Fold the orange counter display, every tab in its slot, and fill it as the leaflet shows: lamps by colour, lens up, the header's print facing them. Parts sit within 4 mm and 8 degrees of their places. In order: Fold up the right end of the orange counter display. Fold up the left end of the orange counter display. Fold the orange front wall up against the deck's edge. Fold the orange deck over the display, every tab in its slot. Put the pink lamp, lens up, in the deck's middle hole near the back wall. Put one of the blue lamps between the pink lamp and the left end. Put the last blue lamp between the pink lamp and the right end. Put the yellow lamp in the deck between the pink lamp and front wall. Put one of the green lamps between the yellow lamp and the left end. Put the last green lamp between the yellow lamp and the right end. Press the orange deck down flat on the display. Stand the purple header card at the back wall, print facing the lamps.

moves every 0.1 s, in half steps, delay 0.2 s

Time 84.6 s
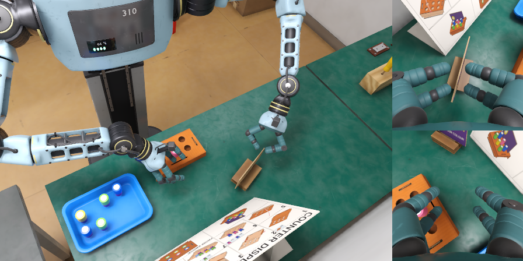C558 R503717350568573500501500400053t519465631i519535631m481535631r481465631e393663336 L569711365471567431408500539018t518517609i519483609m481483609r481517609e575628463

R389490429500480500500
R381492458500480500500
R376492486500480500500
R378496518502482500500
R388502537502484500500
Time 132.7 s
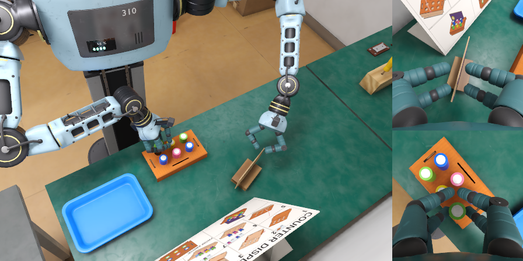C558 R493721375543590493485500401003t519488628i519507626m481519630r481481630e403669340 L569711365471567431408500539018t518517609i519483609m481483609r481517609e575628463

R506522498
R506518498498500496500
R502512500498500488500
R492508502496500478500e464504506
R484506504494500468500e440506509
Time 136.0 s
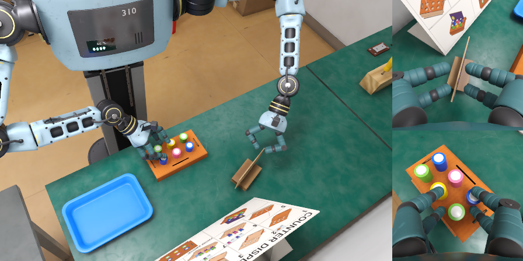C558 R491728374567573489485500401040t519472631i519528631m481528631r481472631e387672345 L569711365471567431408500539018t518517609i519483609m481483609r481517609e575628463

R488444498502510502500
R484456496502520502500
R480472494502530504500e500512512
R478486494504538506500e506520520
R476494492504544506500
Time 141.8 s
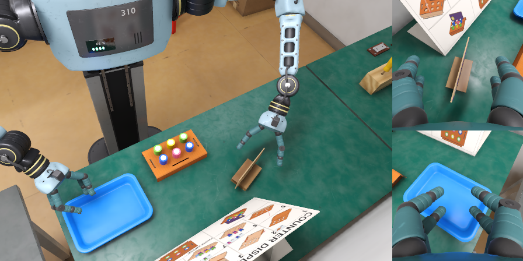C558 R438711323566568468457500410040t519472631i519528631m481528631r481472631e342635361 L568711365471567431408500539112t519566631i519434631m481434631r481566631e575628463

hold
hold
hold
hold
L510474492t500494500i500506500m500506500r500494500
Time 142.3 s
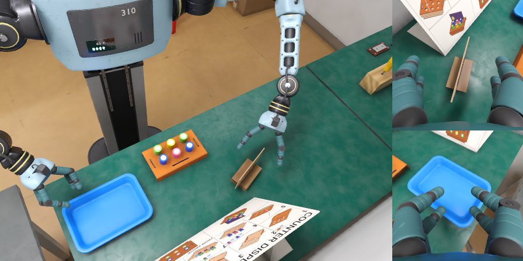C558 R431711326569567471461500408040t519472631i519528631m481528631r481472631e340624363 L569711365471567431408500539112t519566631i519434631m481434631r481566631e575628463

L520446482t500488500i500512500m500512500r500488500
L532416468502502498500m500512500r500488500
L539398460t500490499i500510499m500511499r500489499
L545386457504504498500t500490500i500510500m500511500r500489500
L547382455t500489500i500511500m500511500r500489500
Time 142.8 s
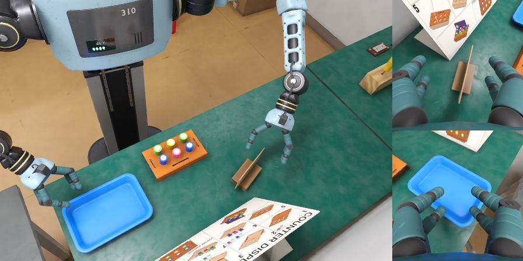C558 R431711326569567471461500408040t519472631i519528631m481528631r481472631e340624363 L572702361470567432408500540094t519554632i519445632m481445631r481555631e575627464

L547380455504504498500t500488500i500512500m500512500r500488500
L545380455t500489500i500511500m500511500r500488500
L545378457502504498500t500496500i500511500m500510500r500495500
L543376457502502498500t500495500i500505500m500505500r500495500
L536374462502502498500i500504500m500503500r500496500
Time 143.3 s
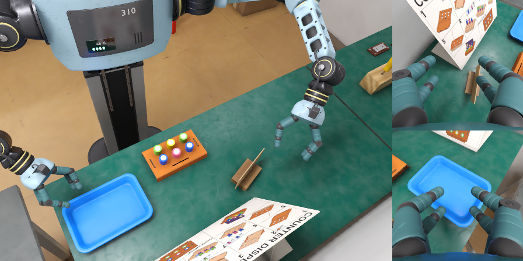C558 R431711326569567471461500408040t519472631i519528631m481528631r481472631e340624363 L582678352469569435409500542061t519538631i519460631m481461631r481538631e576626460

L530372468502504496500t500493499i500508499m500509499r500490499
L524368480504504496500t500499500i500502500m500501500r500498500
R498498502 L516364490504506496500
L506364500506506496500i500498500
L498366512506506496500e502464462
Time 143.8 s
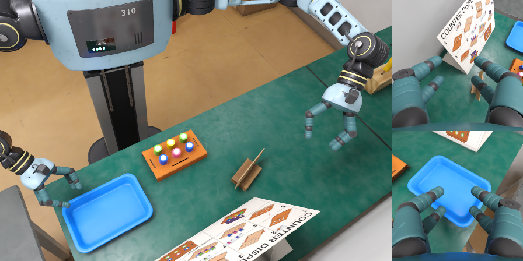C558 R431711326569567471461500408040t519472631i519528631m481528631r481472631e340624363 L590651345469571437411501545049t519533631i519468631m481468631r481532631e579623451

L490376530508510496500
L481396548510512494500
L471464558512514492500
L463534558512512492500
L461592548510512494500
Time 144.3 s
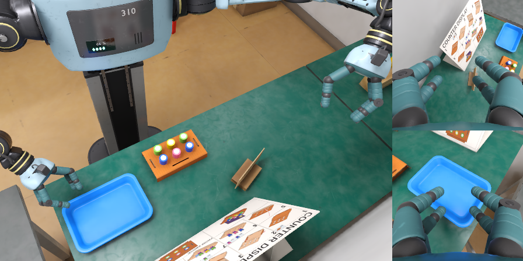C558 R431711326569567471461500408040t519472631i519528631m481528631r481472631e340623363 L589626349468576443414501550052t519534631i519466631m481466631r481534631e580617445

L460618535508510496500
L458628527506508498500
L456628523506506498500
L454628521506506498500
L452626521504506498500
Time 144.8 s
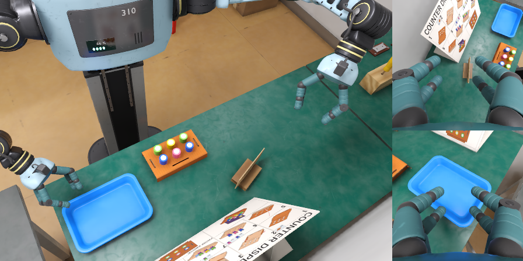C558 R431711326569567471461500408040t519472631i519528631m481528631r481472631e340623363 L581645358467580450417501556052t519534631i519466631m481466631r481534631e578622455

L450626521504506498500
L448624521504504498500
L446622521504504498500
L444622519
L444622519502504498500
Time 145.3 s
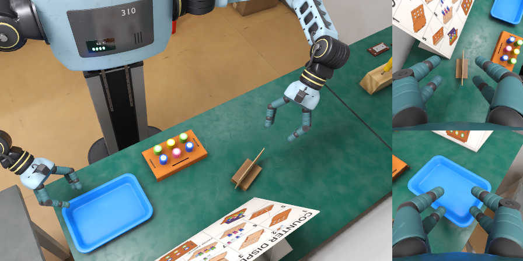C558 R431711326569567471461500408040t519472631i519528631m481528631r481472631e340623363 L571672361467583454419501559052t519534631i519466631m481466631r481534631e576625462

L446620521502504498500
L448616521502504498500
L450610519502504498500
L458592515
L466570514502502498500
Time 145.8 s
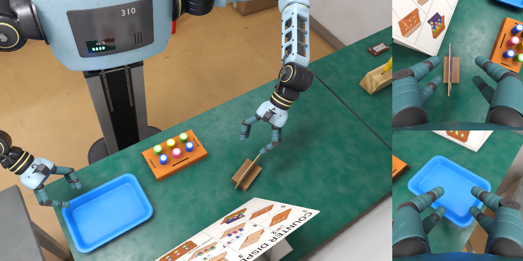C558 R431711326569567471461500408040t519472631i519528631m481528631r481472631e340623363 L560698365467584457421500561052t519534631i519466631m481466631r481534631e576626462

L480542510
hold
L496506504
hold
hold
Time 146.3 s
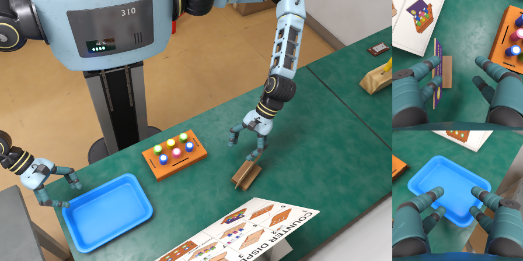C558 R431711326569567471461500408040t519472631i519528631m481528631r481472631e340623363 L554709367467585458422500562052t519534631i519466631m481466631r481534631e577627458

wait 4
L498498502
hold
hold
hold
L516500488t500495500i500505500m500505500r500495500
L532502476
L546504467t500495500i500505500m500505500r500495500
L548510467500498500500t500495500i500505500m500505500r500495500
L540522475t500494500i500505500m500505500r500495500
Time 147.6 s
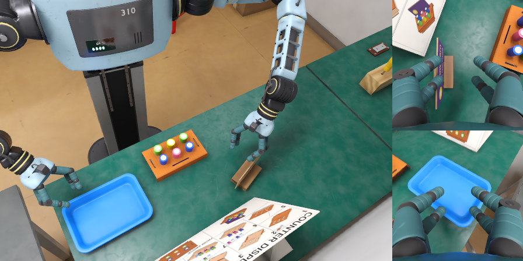C558 R431711326569567471461500408040t519472631i519528631m481528631r481472631e340623363 L556710366467585458422500562046t519531631i519469631m481469631r481531631e578628456

L528536484t500494500i500505500m500506500r500495500
L514546492t500494500i500505500m500506500r500494500
L506550498t500494500i500505500m500506500r500494500
L500546500t500494500i500505500m500506500r500494500
L498538502t500494500i500505500m500506500r500494500
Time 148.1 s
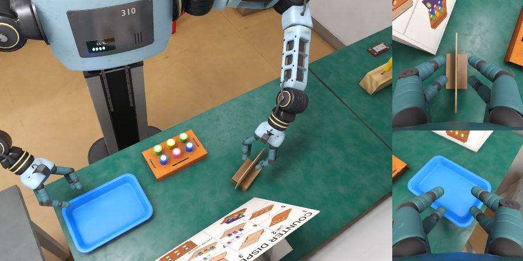C558 R431711326569567471461500408040t519472631i519528631m481528631r481472631e340623363 L564715360467585458421500562031t519523631i519476631m481476631r481524631e579630449

L500526502t500494500i500505500m500506500r500494500
L500516502t500494500i500505500m500506500r500494500
Lt500494500i500505500m500506500r500494500
Lt500494500i500505500m500506500r500494500
Lt500494500i500505500m500506500r500494500
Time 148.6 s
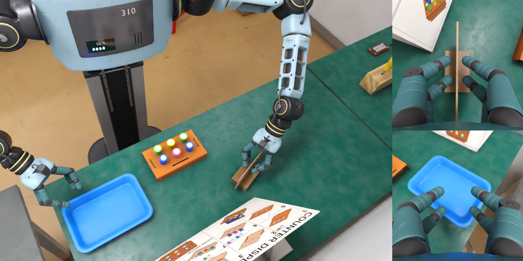C558 R431711326569567471461500408040t519472631i519528631m481528631r481472631e340623363 L564723360467585458421500562014t519513631i519483631m481484631r481516631e579632446

Lt500494500i500505500m500506500r500494500
Li500505500m500506500r500494500
Lt500499500i500505500m500501500
Lt500494497i500507497m500509496r500493497
Lt500484491i500520489m500523487r500479488
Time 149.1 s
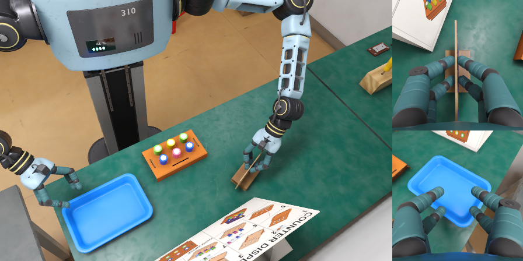C558 R431711326569567471461500408040t519472631i519528631m481528631r481472631e340623363 L564723360467585458421500562001t519506632i519489631m481491632r481508632e579632446

Lt500477485i500531479m500534477r500468477
Lt500475484i500534476m500536474r500466475
Lt500476485r500467475
Lt500477485
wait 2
L498482502
L498462502
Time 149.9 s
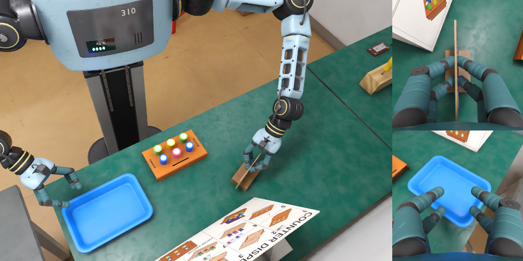C558 R431711326569567471461500408040t519472631i519528631m481528631r481472631e340623363 L564723360467585458421500562000t519504630i519491631m481493631r481505631e579632446

L498442502
L494430502
L474428504500506502500
L446434507498512506500
L414454509496518508500
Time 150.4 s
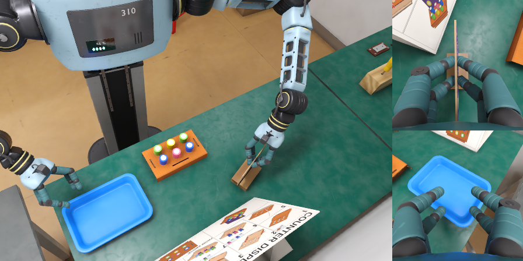C558 R431711326569567471461500408040t519472631i519528631m481528631r481472631e340623363 L564714360468585458421500562000t519504630i519491631m481493631r481505631e579630449

L392476513496520510500
L378492514496524510500
L374498516496524512500
L374498516494526512500
L374500514494526512500
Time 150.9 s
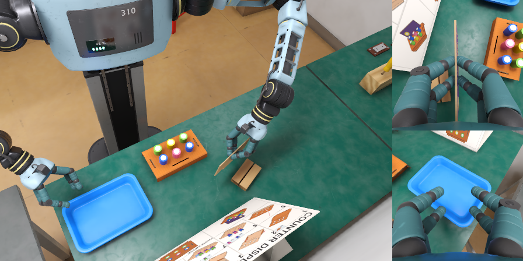C558 R431711326569567471461500408040t519472631i519528631m481528631r481472631e340623363 L545707362458582461430498571000t519504630i519491631m481493631r481505631e579629452

L372500514494526512500e507512458
L374502514496524512500e507512450
L390512517496520510500
L410526519496516508500
L440540517498512506500
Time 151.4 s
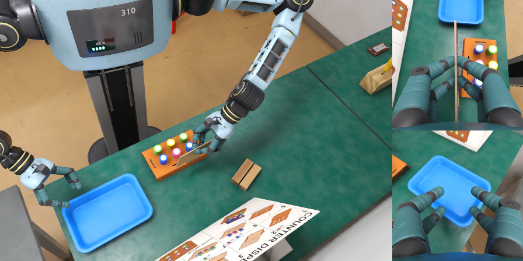C558 R431711326569567471461500408040t519472631i519528631m481528631r481472631e340623363 L518707365445577466444496583000t519504630i519491631m481493631r481505631e580631446

L466546516
L486536512t500478486m500535474
hold
hold
hold
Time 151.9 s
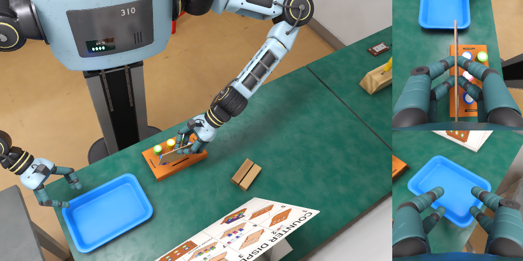C558 R431711326569567471461500408040t519472631i519528631m481528631r481472631e340623363 L508714367441574469450495586000t519504630i519491631m481493631r481505631e580635438

hold
L500500500
L500504500
L500508498498502498500
L500510498
L500508500
L500506502500500500500
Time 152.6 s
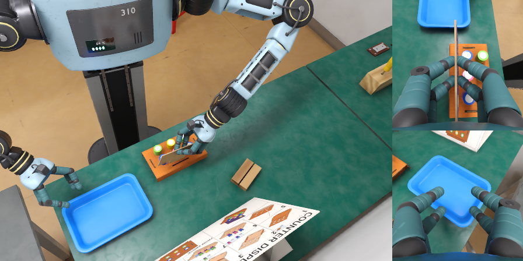C558 R431711326569567471461500408040t519472631i519528631m481528631r481472631e340623363 L508715367441575469450496586000t519504630i519491631m481493631r481505631e580636438

L500506502
L500506502
L500506502
L500506502
hold
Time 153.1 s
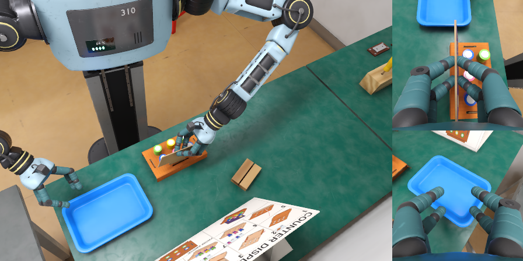C558 R431711326569567471461500408040t519472631i519528631m481528631r481472631e340623363 L508717367441575469450496587000t519504630i519491631m481493631r481505631e579636437

L500498502
hold
hold
L500500502
Lt499478487i500534475
hold
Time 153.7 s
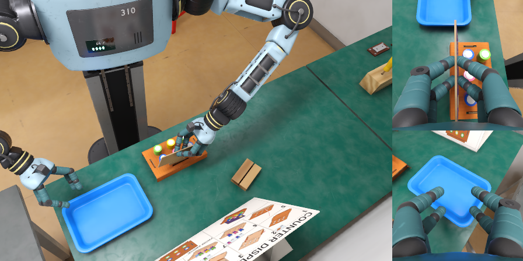C558 R431711326569567471461500408040t519472631i519528631m481528631r481472631e340623363 L508717367441575470450496587000t519504630i519491631m481493631r481505631e579637437

hold
L502500502
L504502502
L506502502
L506502500
L508502500
L508502498
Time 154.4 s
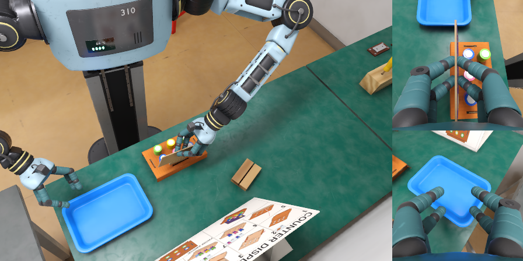C558 R431711326569567471461500408040t519472631i519528631m481528631r481472631e340623363 L508717367441575469450496587000t518504631i519491631m481493631r481505631e579637437

hold
L506502500
L508500500
L508500498
L508500498
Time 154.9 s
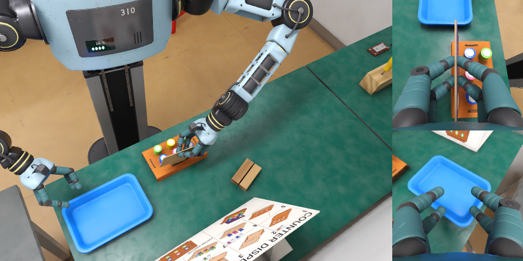C558 R431711326569567471461500408040t519472631i519528631m481528631r481472631e340623363 L509717367441574470450496587000t518504631i519491631m481493631r481505631e579637437

L506500498
L506502500
L504504502
hold
hold
